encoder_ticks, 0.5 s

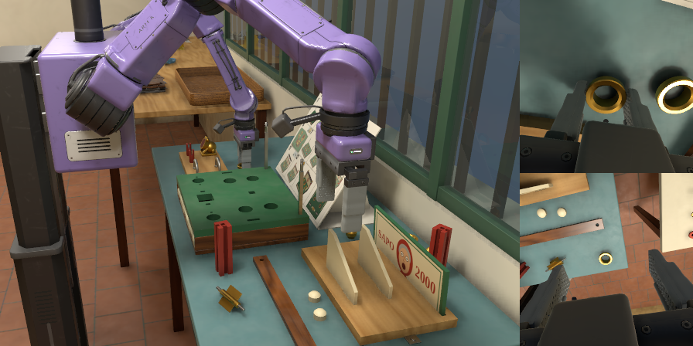R joints 140 3 -58 90 57 -81 -42, 415 -569 301, 0 0 -100, 0 -100 0, 94. L joints 124 25 3 103 -34 -30 29, 465 329 24, 0 0 -100, 3 -100 0, 45. Torso joints 785. Base. Camera 130 -1231 653, 22 90 -38, 97 -24 0
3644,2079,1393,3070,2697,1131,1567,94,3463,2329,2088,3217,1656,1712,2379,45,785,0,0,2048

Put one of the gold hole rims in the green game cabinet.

3644,2080,1393,3071,2697,1131,1566,94,3505,2332,2082,3243,1667,1693,2382,35,785,0,0,2048
